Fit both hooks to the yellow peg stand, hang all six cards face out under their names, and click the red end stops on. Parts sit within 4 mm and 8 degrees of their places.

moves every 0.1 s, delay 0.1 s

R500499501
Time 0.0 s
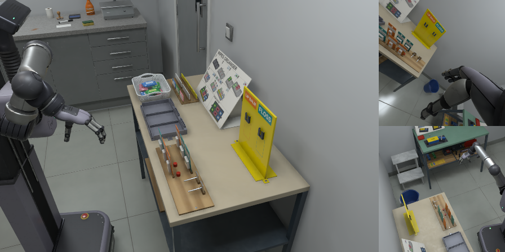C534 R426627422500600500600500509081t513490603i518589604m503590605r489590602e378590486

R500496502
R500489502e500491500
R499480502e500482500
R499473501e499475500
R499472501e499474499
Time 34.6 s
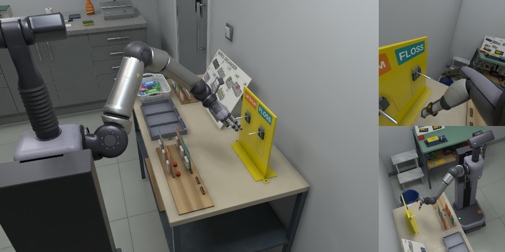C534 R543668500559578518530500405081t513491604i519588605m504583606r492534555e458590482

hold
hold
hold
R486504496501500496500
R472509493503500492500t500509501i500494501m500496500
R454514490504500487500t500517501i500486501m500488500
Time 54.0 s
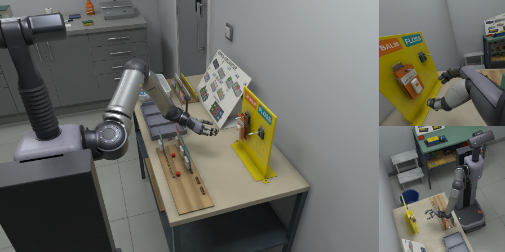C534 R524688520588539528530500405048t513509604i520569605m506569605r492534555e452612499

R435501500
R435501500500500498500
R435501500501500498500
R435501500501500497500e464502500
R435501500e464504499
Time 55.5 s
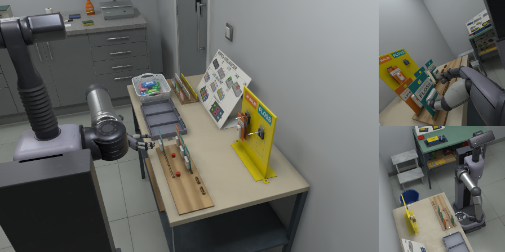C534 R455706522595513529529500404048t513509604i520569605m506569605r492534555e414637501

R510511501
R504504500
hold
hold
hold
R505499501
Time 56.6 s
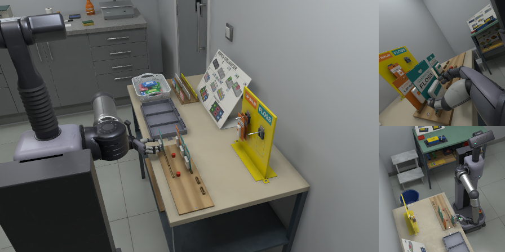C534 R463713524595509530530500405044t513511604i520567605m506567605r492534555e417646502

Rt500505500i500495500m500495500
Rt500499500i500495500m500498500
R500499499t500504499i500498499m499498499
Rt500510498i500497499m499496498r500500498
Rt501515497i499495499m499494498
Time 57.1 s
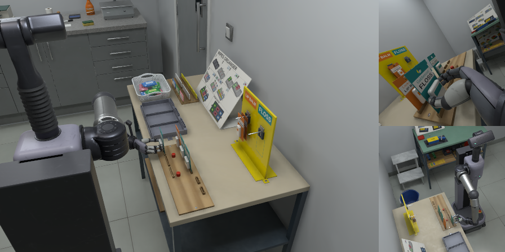C534 R464713524595509530530500405037t513514604i520564605m505564605r492534555e418646502

R499498499r500500497
R500490499500500501500t501514498i499493499m500492499
R500479499500500502500t501513498i500492499r500500498
R501461500499500505500r500500498
R502446500498500508500m500493498r500500498e501438496
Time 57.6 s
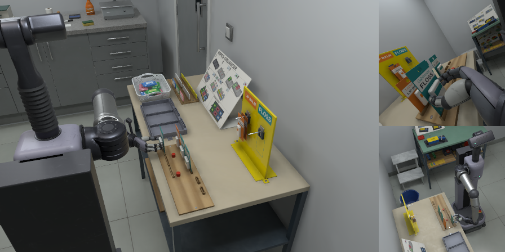C534 R464709524595511530530500405035t513516604i520563605m505563605r492534552e418643502

R503436499497500511500e504427490
R505433497496501512500i499494499r500500498e509427485
R515439491496501511500
R528450483497501510500
R541469475498500507500r500501499
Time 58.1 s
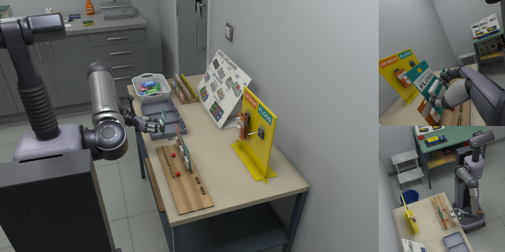C534 R468684523592527529530500405035t513516604i520563605m505563605r492534549e421613498

R550485469
R554497465499500502500
R555501464499501502500
R555503464t500514497r500501499
R556503464499500502500
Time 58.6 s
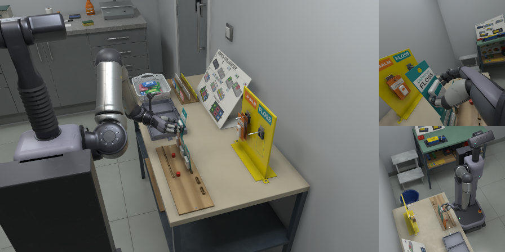C534 R490679510590533528530500405035t513516604i519563605m505563605r492535548e432600493

R556503464
R555503463500500502500
R555502464
R555503464500500501500
R557505468
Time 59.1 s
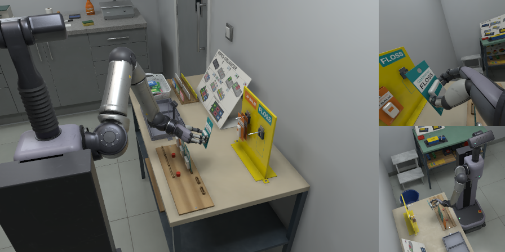C534 R515681495589536528530500405035t512516604i519563605m505563605r492536547e443599492

R558509474
R558516486500500498500
R556522498501500496500
R547522505501500494500
R536519508501500495500
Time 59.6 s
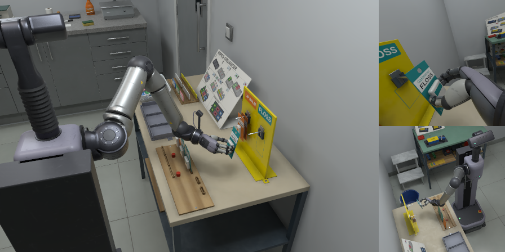C534 R540687488590534528530500405035t512516604i519563605m505563605r492536547e457608495

R521511506
hold
hold
hold
hold
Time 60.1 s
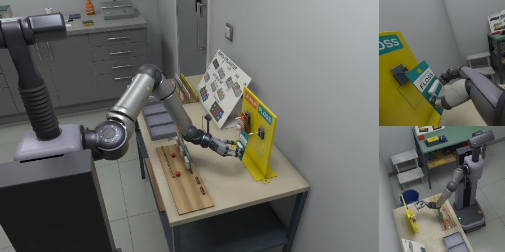C534 R547691489591531528530499405035t512516604i519563605m505563605r492536547e463616497

R504500501502500498500
R509500503502500496500
R513501504503500494500
R515501505503500494500
R517501505503500493500
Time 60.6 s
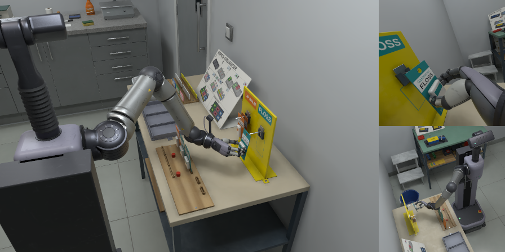C534 R550691490592527529530500405035t512516604i519563605m505563605r492536547e465619497

R519500505503500492500
R521501506503500492500
R521501506503500492500
R520501506502499492500e509523500
R518501505502499492500e507522500
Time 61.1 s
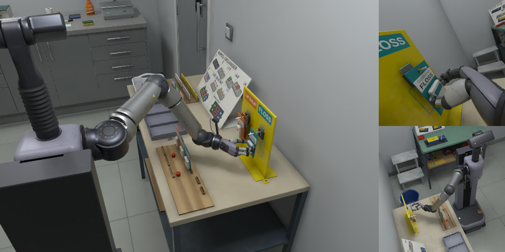C534 R560692493595514529530501404035t512516604i519563605m505563605r492536547e469627497

R512501503
R506501502501500497500t501510498i500495499m500495498
R502502501t500503500i500498500m500498500
R500501500t500499500i500501500m500501500
Rt500498500i500502500m500502500
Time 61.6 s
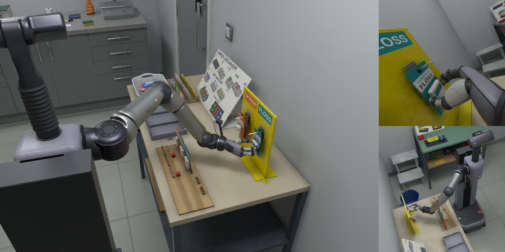C534 R564693495595508530530501405036t512514604i520563605m505564605r492536547e471633497

Rt500497500i500504500m500503500
Rt500496500i500504500m500504500
Rt500494500i500506500m500506500r500499504
Rm500505500r500498505
Rr500498505
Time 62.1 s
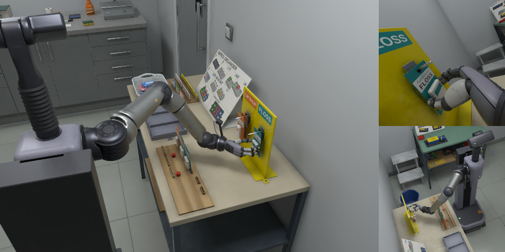C534 R564693495595508530530501405048t512509604i520570605m505570605r492535549e471633497

Rr500499504
R496498498499500502500r500500503
R491495497498500507500
R485491495496500512500r500500501
R479487494495500517500r500500501
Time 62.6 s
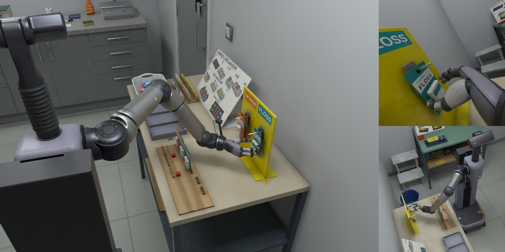C534 R563693494595513530530501405052t512507604i520571605m505571605r492534555e471631497

R471485493494500518500t501504500i500498500m500498500
R462485492494500518500t501508500i500496500m500496500r500500499
R452489493495500514500t500503500i500498500m500499500r500501500
R443494496t500499500r500500501
R437499498499500502500i500501500m500501500r500500501
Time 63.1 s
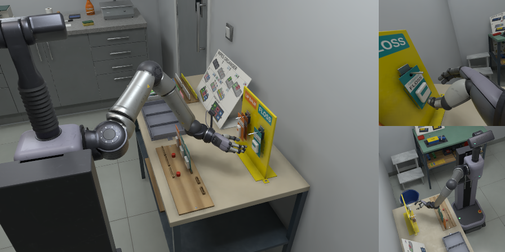C534 R547688491588537528530500405045t513512604i520569605m505569605r492534555e464612495

R434501499500500498500
R434502499501500497500e462494506
R434501499501500497500
R434502499501501497500
R433502499501501497500
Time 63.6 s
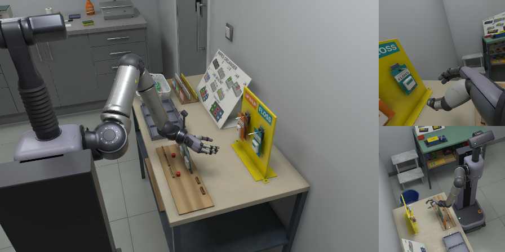C534 R519689491589536529531500405047t513510604i520569605m505570605r492534556e449606496

R433503499501501496500
R434503499501500496500
R438512500502500494500
R446526501503500490500
R462542502504500486500
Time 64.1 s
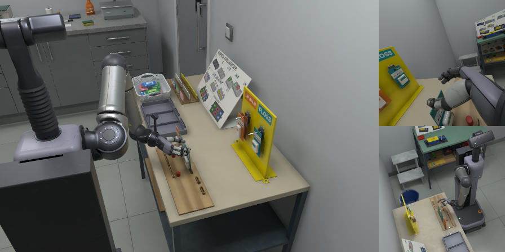C534 R492691491591530529531500405047t513510604i520569605m505570605r492534556e435607497

R482555502505500483500
R500555502505500485500
R512544502504500490500
R514527502
hold
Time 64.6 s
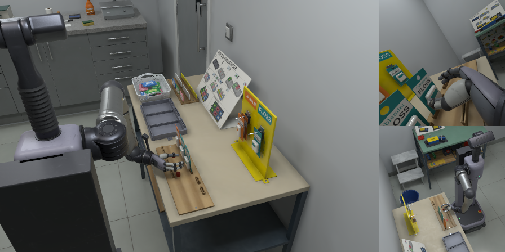C534 R488711492595509530530500405047t513510604i520569605m505570605r492534556e427636504

hold
R500500500
hold
hold
R504500501
R508500502
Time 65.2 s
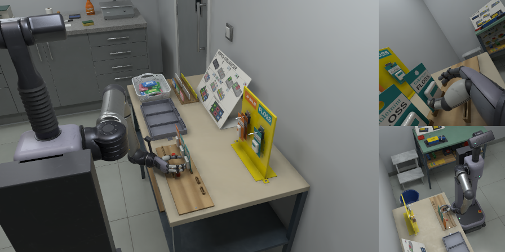C534 R490713493595508530530500405047t513510604i520569605m505570605r492534556e428639505

R511500503500501500500
R511500503t500505500i500496500m500496500
R508500502i500495500m500495500
Rt500505500i500495500m500495500
Rt500504500i500495500m500495500
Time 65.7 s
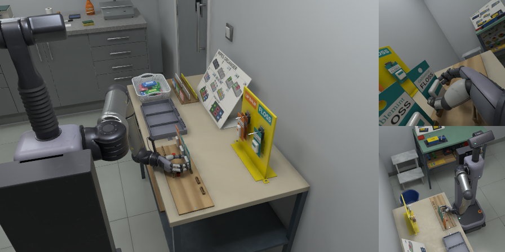C534 R494713494595508529529500404041t513513604i520566605m505567605r492534556e431640505

Rt500504500i500498500m500495500
Rt500503500i500499500m500499500
Rt501508499i500497500m500497499r500500498
Rt501514497i499494499m500494498
R500498499500500501500r500500497
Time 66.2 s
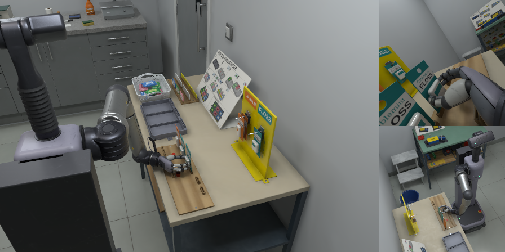C534 R494713494595509529529500404037t513515605i520564605m505564606r492534555e431640505

R500490499499500501500t501514497i499492499m500492498
R501480500499500502500r500500498
R504465501498500506500r500500498
R508453502497500510500m499492498r500500498
R516445501496500513500e513428485
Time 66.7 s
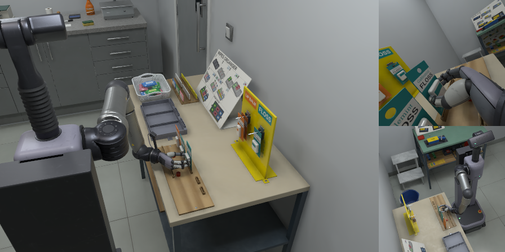C534 R495709494595511529530500404035t513516604i520563605m506564605r492534552e431633505

R524446497495500514500r500500498
R536457491496500513500
R546472485497500510500
R554486481498500507500t500514497r500501498
R557494480498500504500
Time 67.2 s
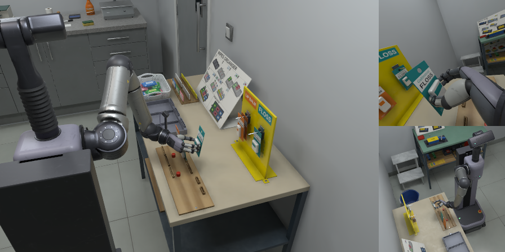C534 R507688493591532528530500405035t513516604i520563605m505563605r492534549e440607497

R558499482499500502500
R558501486
R558505495501500498500r500501499
R556508503501500496500
R547509507501500495500
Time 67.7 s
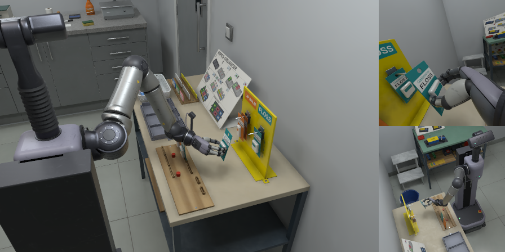C534 R530688487589536528530500405035t512516604i520563605m505563605r492535547e454609497

R536507508501500495500
R520504505
hold
R501500501
hold
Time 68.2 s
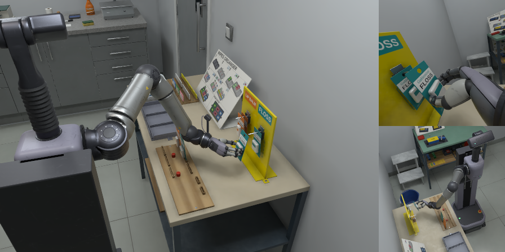C534 R547691489591530528529499404035t512516604i520563605m505563605r492536546e462617498

hold
hold
R504499501501500498500
R509500502502500496500
R512501503503501494500
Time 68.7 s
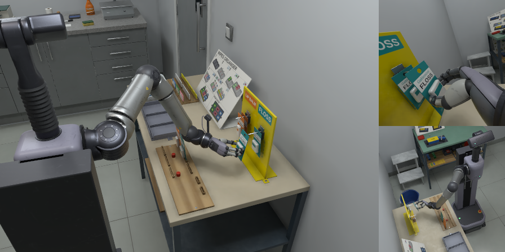C534 R547691490591530528530499404035t512516604i520563605m505563605r492536546e462617498

R513501504503501494500
R514501505503501493500
R514501505503500492500
R515501504503500491500
R515501504503500491500
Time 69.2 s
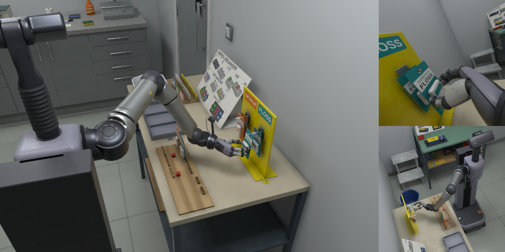C534 R554692492594518528529501404035t512516604i520563605m505563605r492536546e465624499

R515501504503500491500
R513501504502500492500
R509501503502499494500
R504502501t501511499i500494499m500494499
R501502500t500504500i500498500m500498500
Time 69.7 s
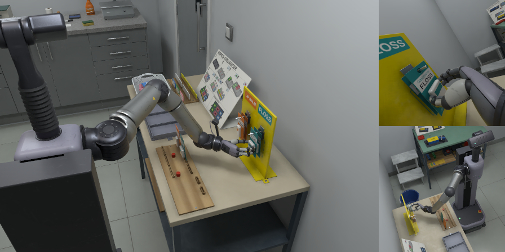C534 R560692494596507529529501404035t512516604i520563605m505563605r492536546e468632499

Rt500499500i500501500m500501500
Rt500498500i500502500m500502500
Rt500497500i500504500m500503500
Rt500497500i500504500m500504500
Rt500494500i500506500m500506500r500499504
Rr500498506
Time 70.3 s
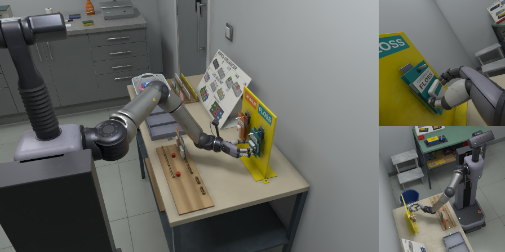C534 R560693494595506529529501404042t512512605i520567606m505567606r492536546e469633499

Rr500498507
hold
R498498499499500502500r500500503
R494495498498500506500
R490491497496500511500
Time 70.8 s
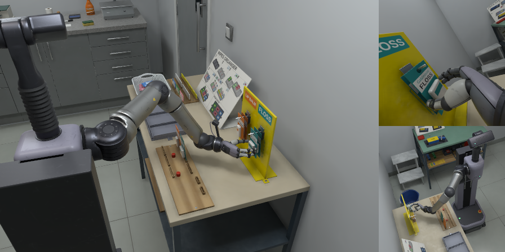C534 R560693494595507529529501404052t512507605i520571606m505571606r492533554e469633499

R486488496495500516500
R481486495494500519500t500502500i500499500m500498500
R474486496494499521500t501507500i500497500m500496499r500500499e488454490
R464488500495499517500t500502500i500499500m500499500r500500501
R452493506t500507499i500496499m500496499r500500499
